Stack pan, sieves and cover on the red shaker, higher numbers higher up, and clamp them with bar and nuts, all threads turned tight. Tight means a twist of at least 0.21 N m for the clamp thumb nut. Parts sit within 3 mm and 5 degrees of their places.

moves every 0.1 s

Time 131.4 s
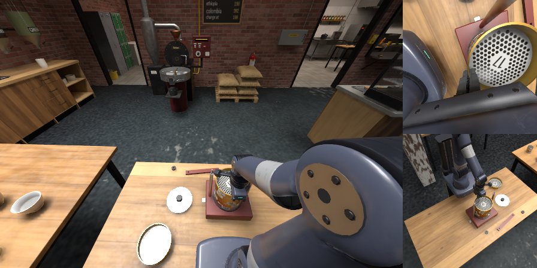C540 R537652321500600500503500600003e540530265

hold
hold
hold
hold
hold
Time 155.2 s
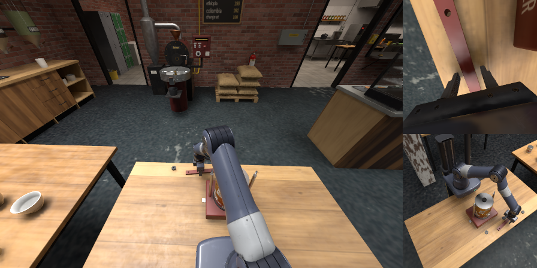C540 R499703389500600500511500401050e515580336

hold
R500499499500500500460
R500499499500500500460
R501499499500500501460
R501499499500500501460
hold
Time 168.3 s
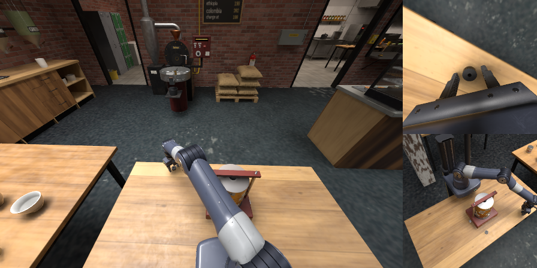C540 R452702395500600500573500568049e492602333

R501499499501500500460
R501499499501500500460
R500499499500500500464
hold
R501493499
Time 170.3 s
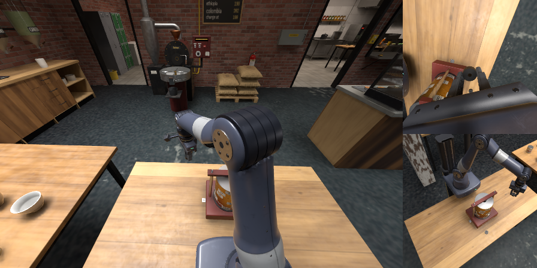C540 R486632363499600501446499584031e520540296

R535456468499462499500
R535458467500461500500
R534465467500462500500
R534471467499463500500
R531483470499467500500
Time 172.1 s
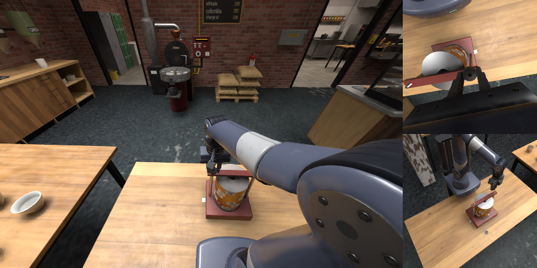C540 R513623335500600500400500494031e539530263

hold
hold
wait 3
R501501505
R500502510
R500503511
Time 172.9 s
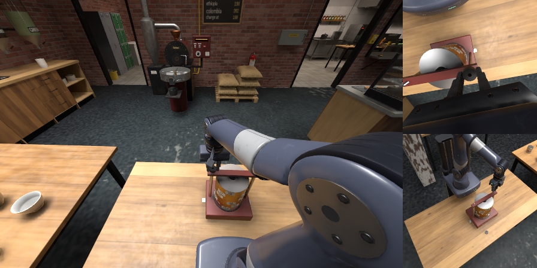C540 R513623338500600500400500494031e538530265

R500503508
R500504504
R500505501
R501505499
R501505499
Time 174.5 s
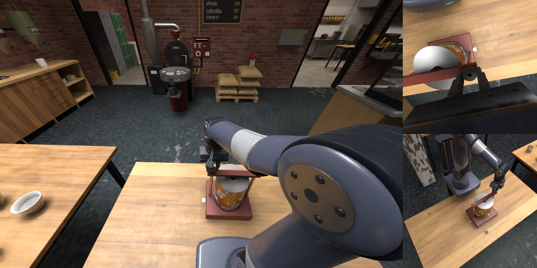C540 R513628340500600500400500494031e537530269

R501504498499504500500
R501502498499525500500
R501502498499547500500
R501502498499557499500
R501502498499560499500
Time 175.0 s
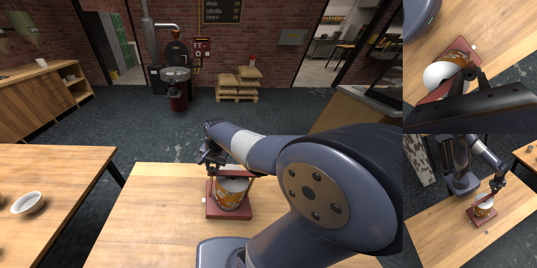C540 R513628340500600500414500550031e537530269

R501502498499560500500
R501502498499560500500
R501502498499559499500
R501502498499559499500
R501502498499560500500
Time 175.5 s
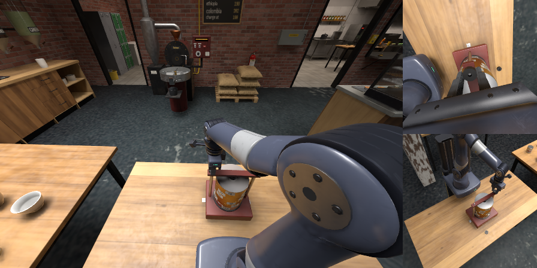C540 R513628340500600501507499600031e537530269

R501502498499560500500
R501502498499560500500
R501502498499560500500
R501501498499560500500
R501501498499560500500
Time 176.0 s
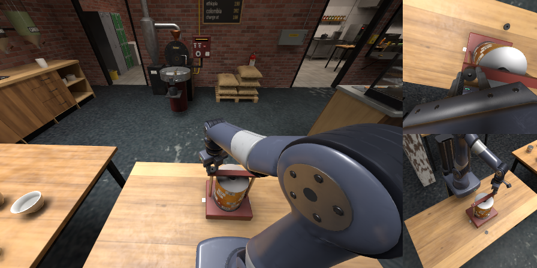C540 R513628340500600501593500537031e537530269

R501501498499560500500
R501501498499559500500
R501501498499560500500
R501501498499561500500
R502501498499560500500
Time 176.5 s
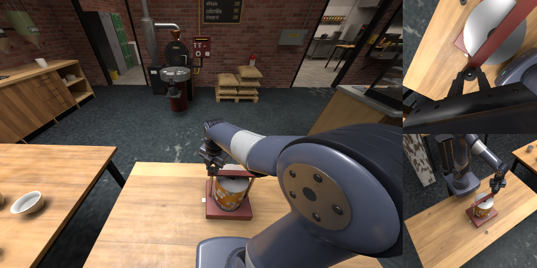C540 R513628340500600500573500431031e537530269

R502501498499559500500
R502501498499559500500
R502501498499560500500
R502501498499560500500
R502501498499560499500
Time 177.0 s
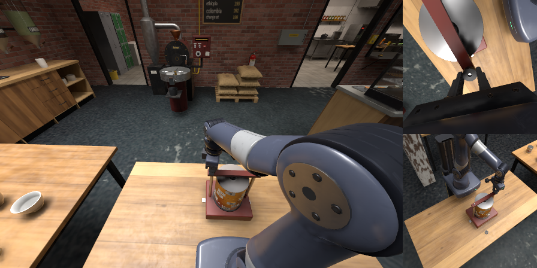C540 R513628340500600500470500404031e537530269

R502501498499560499500
R502501498499556500500
R502500498499535500500
R501500498499512500500
hold
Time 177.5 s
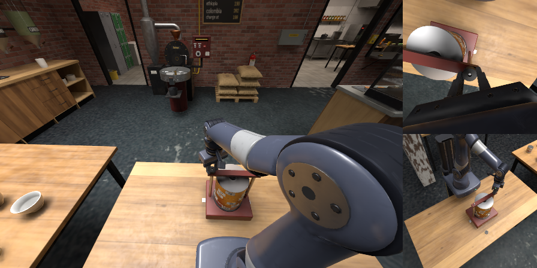C540 R513628340500600500413500451031e537530269

hold
R502500498499475500510
R502500497499450500500
R501500498500441501500
R500500500500440501500
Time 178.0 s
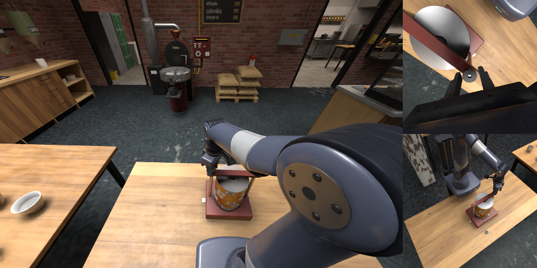C540 R513629340500600500454500411041e537530269

R501500500500440500500
R501500500500440500500
R501500500500440501500
R501500500500441501500
R500499500500440500500
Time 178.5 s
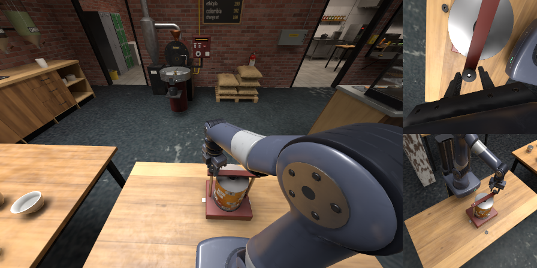C540 R513629340500600500561500421041e537530269

R500499500500441500500
R501500500500440501500
R501500499500441501500
R501500499500440500500
R501500500500440500500
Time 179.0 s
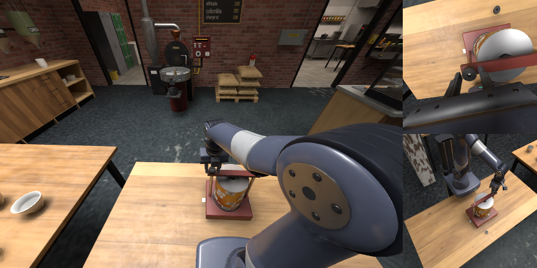C540 R513629340500600500598500520041e537530269

R500500500500440500500
R500499500500441501500
R501499499500440501500
R501500500500440500500
R501500500500441500500
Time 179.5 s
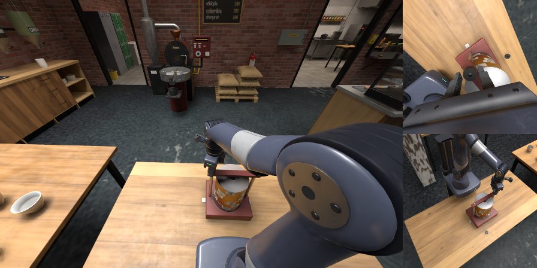C540 R513629340500600500524500597041e537530269

R501500500500440501500
R501499499500441501500
R500499499500441500500
R500500500501441500500
R501500500500449501460
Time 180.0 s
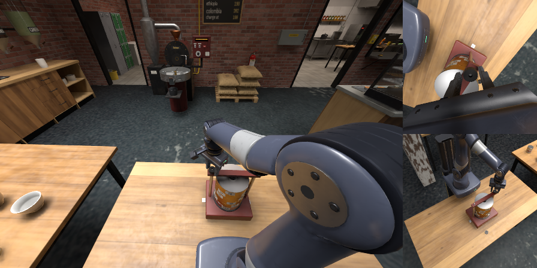C540 R513629340500600500423501564041e537530269

R501500499500490501500
R501500500500535500500
R502500499500555499500
R502500499500561499500
R503500499499561499500
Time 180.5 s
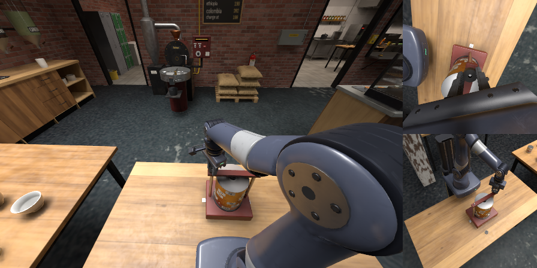C540 R513629340499600500461500592030e537530269

R503500499499561499500
R502500498499561499500
R502500498499560499500
R502500498499561499500
R502500498499560499500
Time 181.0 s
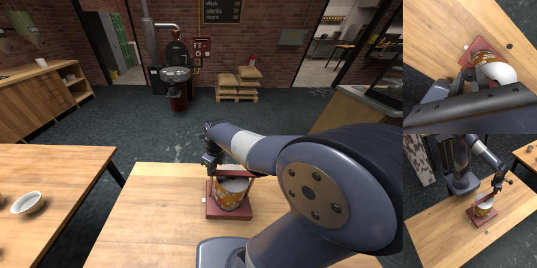C540 R513629340499600500567500574029e537530269

R502500498499561499500
R502500498499560499500
R502500498499559499500
R502500498499561500500
R501500498499561500500
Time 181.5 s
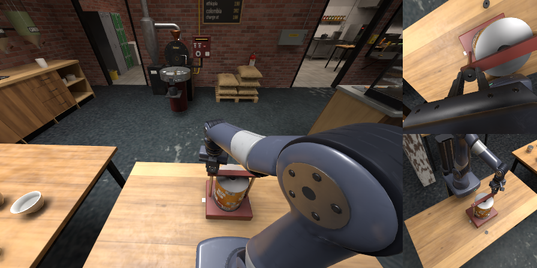C540 R513629340500600501596500471029e537530269

R501500498499561500500
R501500498499561500500
R501500498499561500500
R501500498499561500500
R501500498499559500500
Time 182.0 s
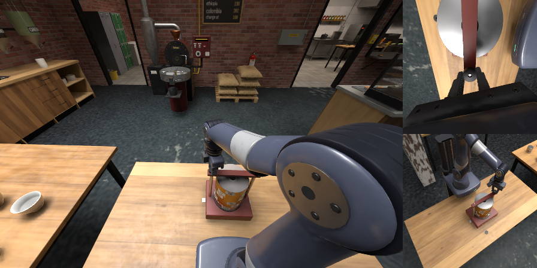C540 R513629340500600500515500401029e537530269

R501500498499560500500
R501500498499560500500
R501500498499561500500
R501500498499555500500
R501500498499536500500
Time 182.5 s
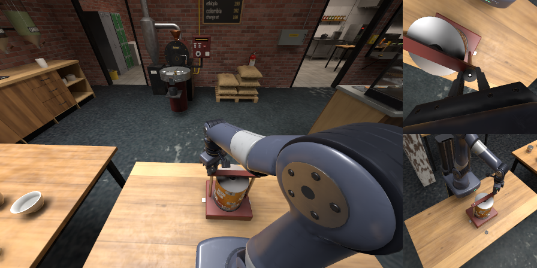C540 R513629340500600500419500442029e537530269

R501500498499513500500
hold
hold
R501500499499475500512
R501500499499450501500
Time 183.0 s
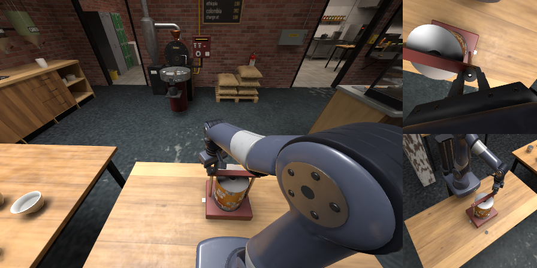C540 R513629340500600500421500439033e537530269

R501499499500442501500
R501499499500440501500
R501500499500440500500
R501500500500441500500
R500499500500441501500
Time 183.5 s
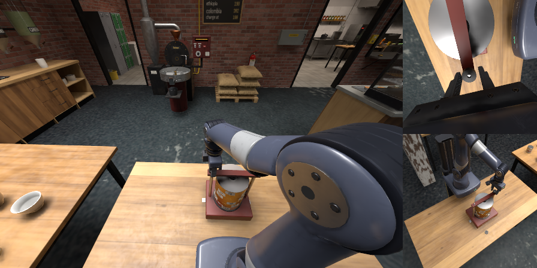C540 R513629340500600500520500402041e537530269

R500499500500440501500
R501500500500440501500
R501500500500441500500
R501500499500441500500
R500500499500440500500
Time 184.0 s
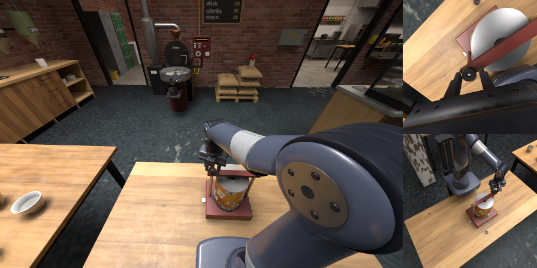C540 R513629340500600500597500476041e537530269

R501500500500440501500
R501499500500440501500
R501499500500440500500
R500500499500440500500
R500500500500440500500
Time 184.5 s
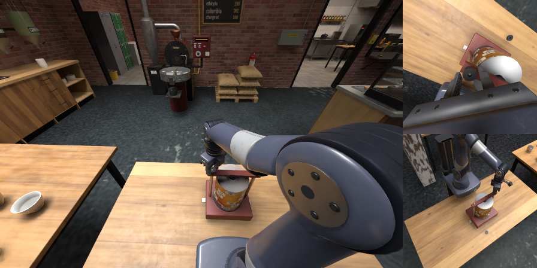C540 R513629340500600500564500577041e537530269

R501500500500440501500
R501499500500441501500
R501499499500441500500
R501500499500441500500
R501500500500442501500
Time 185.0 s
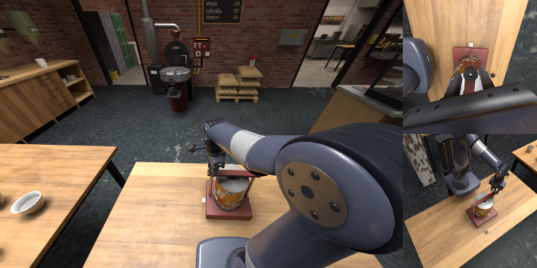C540 R513629340500600499457501590041e537530269

R501500500500441501500
R500499500500449501460
R500500499500490500500
R501500500500535499500
R502500499500556499500
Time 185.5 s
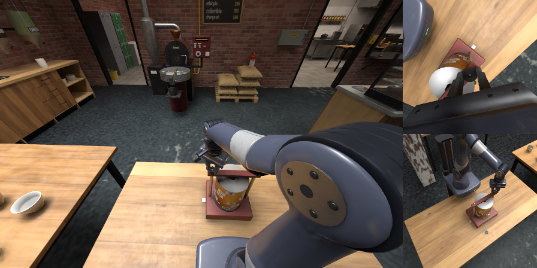C540 R513629340500600499426500567031e537530270

R502500499500560499500
R502500499500561499500
R502500499500560499500
R502500498499561499500
R502500498499561499500
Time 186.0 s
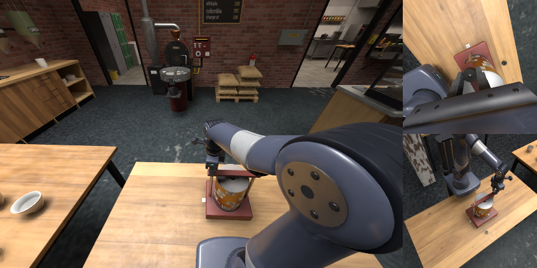C540 R513629340499600500528500596031e537530269

R502500498499561499500
R502500498499560499500
R502500498499560499500
R502500497499560499500
R502500497499560499500
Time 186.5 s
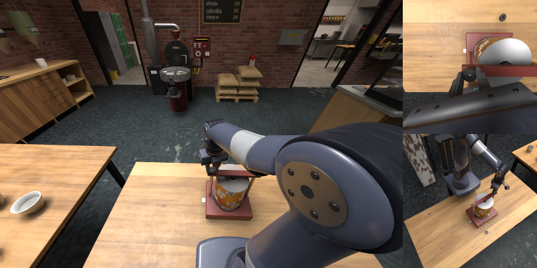C540 R513629340500600500599500516031e537530269

R502500497499560499500
R501500497499561499500
R501500497499561499500
R501500497499561500500
R501500497499561500500
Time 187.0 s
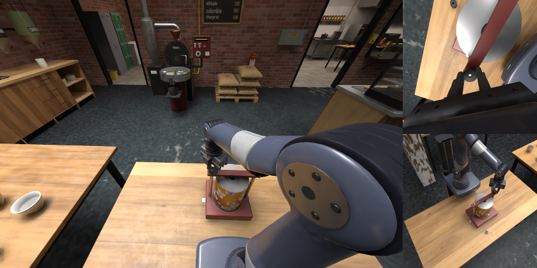C540 R513629340500600501557501418031e537530269

R501500498499561500500
R501500498499561500500
R501500498499560500500
R501500498499560500500
R501500498499559500500
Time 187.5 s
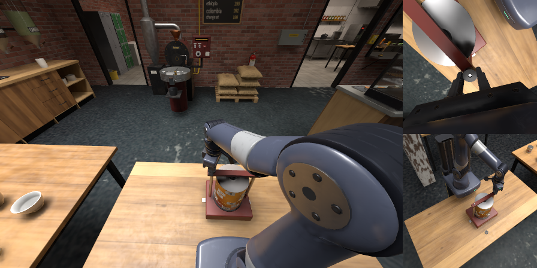C540 R513629340500600501450501414031e537530269

R501500499499555500500
R501500499499535500500
hold
R501500499
hold
